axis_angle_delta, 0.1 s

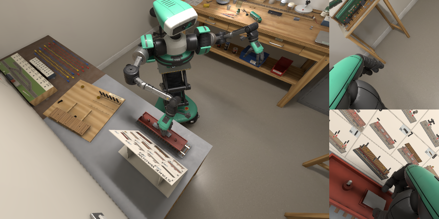R 649 -178 936, 1 0 -100, 65 -76 1, 21, tips 15 22 124, 15 71 125, 6 44 71, -10 41 62, -22 39 58. L 240 539 1029, 0 0 -100, -90 -43 1, 96, tips 15 12 123, 21 -106 124, 4 -106 125, -13 -107 122, -28 -104 102. Base. Camera 1062 -215 1826, -55 5 -84, 17 98 -5

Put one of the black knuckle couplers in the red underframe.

right position: -0.1 0.0 0.2; rotation: 0.00 0.02 1.00 0.3; gripper: 2.1; thumb: 0.0 0.0 0.0; index: 0.0 0.0 0.0; middle: 0.0 0.0 0.2; ring: 0.0 0.0 0.2; little: 0.1 0.0 0.2
left position: 0.0 0.0 0.0
base: 0.0 0.0 0.0
